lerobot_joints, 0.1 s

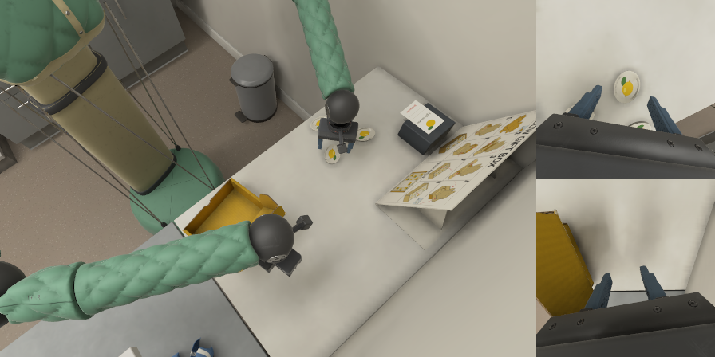R joints 55 27 -71 83 59 -87 -36, 830 -85 176, 0 0 -100, 100 -5 0, 50. L joints 47 46 -75 86 61 -71 -26, 753 328 59, 0 0 -100, -92 -39 0, 80. Torso joints 946. Base. Camera 961 -180 967, -32 30 -90, 81 58 -10
{"right_j1.pos": 54.6, "right_j2.pos": 26.9, "right_j3.pos": -71.3, "right_j4.pos": 82.8, "right_j5.pos": 58.5, "right_j6.pos": -86.5, "right_j7.pos": -35.6, "right_grip.pos": 45, "left_j1.pos": 47.0, "left_j2.pos": 46.3, "left_j3.pos": -75.0, "left_j4.pos": 86.5, "left_j5.pos": 61.1, "left_j6.pos": -71.4, "left_j7.pos": -25.7, "left_grip.pos": 73, "t1.pos": 946.2, "forward.pos": 0.0, "left.pos": 0.0, "turn_left.pos": 0.0}

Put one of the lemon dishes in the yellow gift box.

{"right_j1.pos": 54.6, "right_j2.pos": 26.9, "right_j3.pos": -71.3, "right_j4.pos": 82.8, "right_j5.pos": 58.6, "right_j6.pos": -86.5, "right_j7.pos": -35.6, "right_grip.pos": 45, "left_j1.pos": 45.6, "left_j2.pos": 44.7, "left_j3.pos": -75.3, "left_j4.pos": 83.5, "left_j5.pos": 60.1, "left_j6.pos": -69.4, "left_j7.pos": -26.5, "left_grip.pos": 73, "t1.pos": 946.2, "forward.pos": 0.0, "left.pos": 0.0, "turn_left.pos": 0.0}
